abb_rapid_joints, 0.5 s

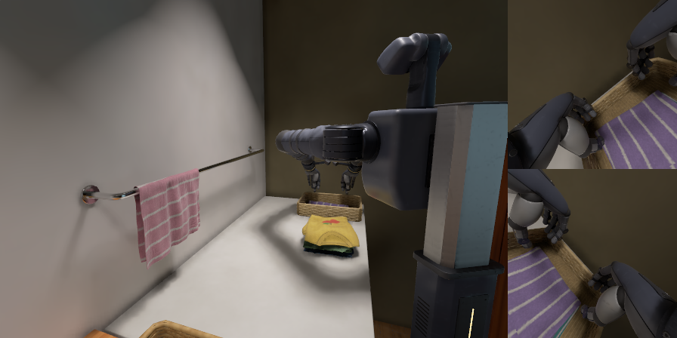R joints 94 22 -118 90 50 -61 99, 632 -88 119, 5 2 -100, 98 -21 5, 38, tips 15 21 124, 21 73 126, 4 73 126, -13 74 121, -27 76 110. L joints 89 17 -113 58 99 -30 7, 708 50 119, 1 -5 -100, -82 57 -4, 39, tips 15 -20 124, 21 -74 125, 4 -74 125, -13 -75 122, -28 -77 109. Torso joints 707. Base. Camera -641 583 492, 98 -13 -18, -14 -99 -3
T_ROB_R: MoveAbsJ [94.5,22.0,-117.6,89.6,50.0,-61.1,99.4], vmax, fine, tool0;
T_ROB_R: g_MoveTo 37.7;
T_ROB_R: Set_thumb [14.6,20.6,124.4];
T_ROB_R: Set_index [21.0,73.4,125.7];
T_ROB_R: Set_middle [4.1,73.3,125.5];
T_ROB_R: Set_ring [-12.7,74.0,121.4];
T_ROB_R: Set_little [-27.0,76.2,109.6];
T_ROB_L: MoveAbsJ [88.8,17.0,-112.8,58.4,98.8,-30.5,7.4], vmax, fine, tool0;
T_ROB_L: g_MoveTo 39.3;
T_ROB_L: Set_thumb [15.1,-19.8,124.4];
T_ROB_L: Set_index [21.1,-74.0,125.3];
T_ROB_L: Set_middle [3.9,-74.0,125.1];
T_ROB_L: Set_ring [-12.6,-74.6,121.6];
T_ROB_L: Set_little [-27.6,-76.6,109.3];
Set_torso [706.5];
Set_base [0.0,0.0,0.0];

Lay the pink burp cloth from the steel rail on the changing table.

T_ROB_R: MoveAbsJ [96.7,22.7,-116.4,93.1,50.7,-65.0,100.3], vmax, fine, tool0;
T_ROB_R: g_MoveTo 43.7;
T_ROB_R: Set_thumb [14.6,17.6,124.4];
T_ROB_R: Set_index [21.0,76.4,125.7];
T_ROB_R: Set_middle [4.1,76.3,125.5];
T_ROB_R: Set_ring [-12.7,76.9,121.4];
T_ROB_R: Set_little [-27.1,78.0,109.6];
T_ROB_L: MoveAbsJ [92.0,19.6,-113.7,63.7,95.9,-30.3,12.7], vmax, fine, tool0;
T_ROB_L: g_MoveTo 43.7;
T_ROB_L: Set_thumb [14.6,-18.0,124.4];
T_ROB_L: Set_index [21.1,-75.8,125.2];
T_ROB_L: Set_middle [3.9,-75.9,125.1];
T_ROB_L: Set_ring [-12.6,-76.5,121.6];
T_ROB_L: Set_little [-27.6,-78.4,109.3];
